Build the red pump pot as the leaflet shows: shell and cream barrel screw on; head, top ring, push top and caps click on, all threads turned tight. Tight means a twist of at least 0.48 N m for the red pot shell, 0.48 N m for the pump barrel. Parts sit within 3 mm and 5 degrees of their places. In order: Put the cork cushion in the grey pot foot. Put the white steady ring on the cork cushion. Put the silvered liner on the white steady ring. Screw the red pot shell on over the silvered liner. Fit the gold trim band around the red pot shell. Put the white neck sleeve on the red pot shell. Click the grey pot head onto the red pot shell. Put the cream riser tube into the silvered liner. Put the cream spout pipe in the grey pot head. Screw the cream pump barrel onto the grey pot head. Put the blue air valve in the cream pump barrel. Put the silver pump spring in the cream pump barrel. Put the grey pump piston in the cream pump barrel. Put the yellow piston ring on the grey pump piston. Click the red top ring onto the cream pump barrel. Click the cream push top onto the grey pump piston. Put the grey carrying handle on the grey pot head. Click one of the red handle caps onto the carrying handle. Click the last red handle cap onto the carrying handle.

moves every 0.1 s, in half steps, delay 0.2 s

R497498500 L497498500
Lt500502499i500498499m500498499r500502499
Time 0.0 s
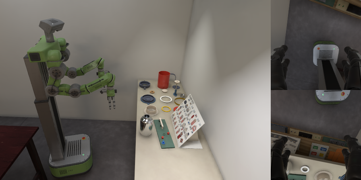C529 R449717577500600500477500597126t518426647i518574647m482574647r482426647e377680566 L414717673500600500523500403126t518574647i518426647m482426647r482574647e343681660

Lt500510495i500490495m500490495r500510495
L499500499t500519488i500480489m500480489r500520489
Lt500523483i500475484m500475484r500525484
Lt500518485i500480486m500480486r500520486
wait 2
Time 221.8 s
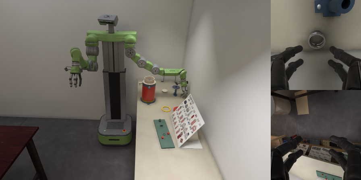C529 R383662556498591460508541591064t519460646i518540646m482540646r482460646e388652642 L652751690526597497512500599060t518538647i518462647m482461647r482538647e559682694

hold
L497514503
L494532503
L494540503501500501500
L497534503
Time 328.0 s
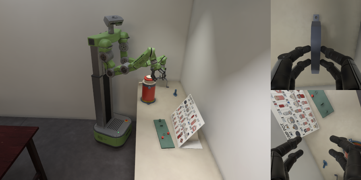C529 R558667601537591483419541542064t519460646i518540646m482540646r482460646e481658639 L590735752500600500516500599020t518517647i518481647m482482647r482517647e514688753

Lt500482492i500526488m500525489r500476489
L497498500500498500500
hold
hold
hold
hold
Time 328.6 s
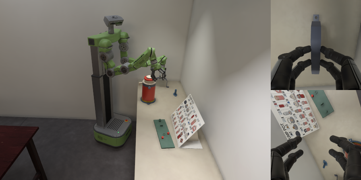C529 R558667601537591483419541542064t519460646i518540646m482540646r482460646e481658639 L590735752500600500515500599016t518515646i518483646m482484646r482516646e514688753

L499496499
L497496497
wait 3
R497494500 L497494500
R497482500e503484500 L497482500e504480498
R497466500e501468499 L497466500e504464498
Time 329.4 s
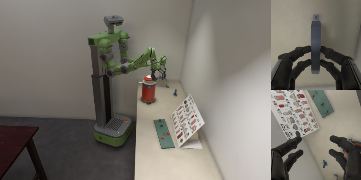C529 R558667601537591483419540542064t519460646i518540646m482540646r482460646e481658639 L590734752500600500515500599016t518515646i518483646m482484646r482516646e514687753

R496454502e503456500 L497452500e504452498
R496446502e504448498 L497444500e504450498
R497442500e504446498 L497442500e506448500
R497446500e504448498 L497446500e506450500
R497452500e503452497 L497450500e504450498
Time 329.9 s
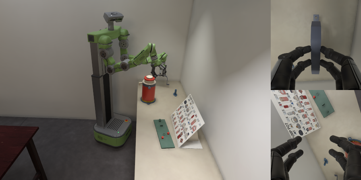C529 R558655602537591483419541542064t519460646i518540646m482540646r482460646e481646639 L590722752500600500515500599016t518515646i518483646m482484646r482516646e514676753

R497454500e501454499 L499452499e504452498
R497454500e501454499 L499452499e504454498
R497454500e501456499 L497454500e504456498
R497454500e504456498 L497454500e504454498
R496460502e501462499 L497460500e503458500
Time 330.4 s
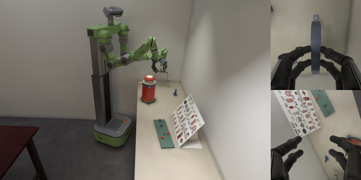C529 R558642601537591483419541542064t519460646i518540646m482540646r482460646e481634639 L590710752500600500515500599016t518515646i518483646m482484646r482516646e514664753

R494472500e500472500 L497470500e501464499
R497486500 Le503480500
hold
hold
hold
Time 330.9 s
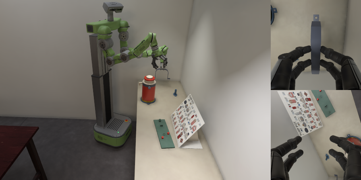C529 R558637602537591483419540542064t519460646i518540646m482540646r482460646e481628639 L590705752500600500515500599016t518515646i518483646m482484646r482516646e514657753

hold
L507476501500502500500
R494498500 L520452502
L534426502
L541412500
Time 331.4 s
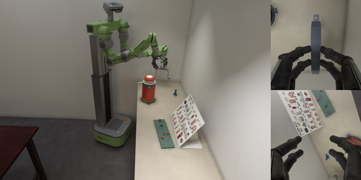C529 R558637602537591483419541542064t519460646i518540646m482540646r482460646e481628639 L592700752500600500516500599016t518515646i518483646m482484646r482516646e517654753

L547400497
L548398499
L545400499501500499500
L542406499
L531426499
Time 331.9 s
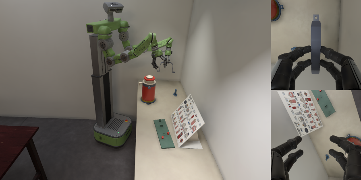C529 R558637601537591483419541542064t519460646i518540646m482540646r482460646e481628639 L605676752500600500515500599016t518515646i518483646m482484646r482516646e530635753

L520448499
L508474500
hold
hold
hold
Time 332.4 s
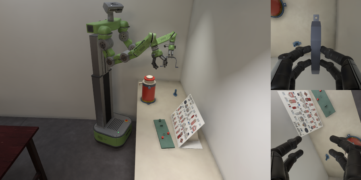C529 R558637602537591483419541542064t519460646i518540646m482540646r482460646e481628639 L610665752500600500515500599016t518515646i518483646m482484646r482516646e536625753

hold
B501497500
B503492500
B505486500
B508480500
B510475500
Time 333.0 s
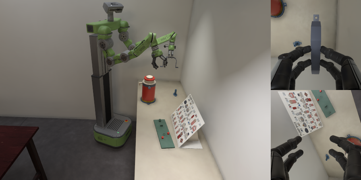C529 R558636600537591482419541542064t519460646i518540646m482540646r482460646e480628636 L610665750500600500515500599016t518515646i518483646m482484646r482516646e536625749

B512469501
L496496496 B513464501
B516459501
B518454500
B519450500
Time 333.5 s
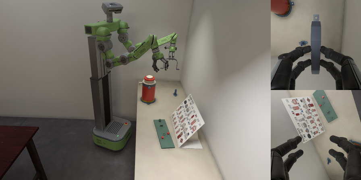C529 R557637581537591483419541542064t519460646i518540646m482540646r482460646e480628618 L609665731500600500515500599016t518515646i518483646m482484646r482516646e535625732

B520446501
B522442501
B524438501
B524436500
B525433501
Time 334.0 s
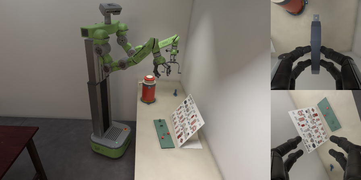C529 R556636551537591483419541542064t519460646i518540646m482540646r482460646e479628587 L608665701500600500515500599016t518515646i518483646m482484646r482516646e534625701

B526431501
B527429501
B527429500
B527429501
B528428501
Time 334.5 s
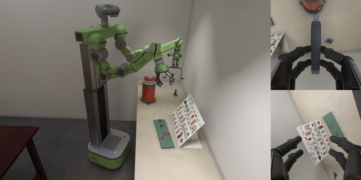C529 R555637512537591483419541542064t519460646i518540646m482540646r482460646e478628549 L607665663500600500515500599016t518515646i518483646m482484646r482516646e532625663

B528428501
B527430501
L497498500 B526431501
B525432501
B525435500
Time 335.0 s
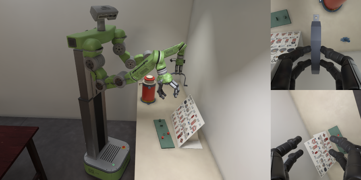C529 R555637473537591483418540541064t519460646i518540646m482540646r482460646e477628509 L605665624500600501514499599016t518515646i518483646m482484646r482516646e531625624

B524437500
B523441501
B521444501
B520448501
B518453501
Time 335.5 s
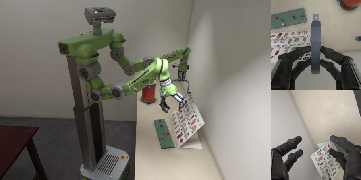C529 R554637438537591483418540541064t519460646i518540646m482540646r482460646e476628475 L604665589500600501514499599016t518515646i518483646m482484646r482516646e530625590

B516458501
B514462500
B512467500
B510473500
B508478500
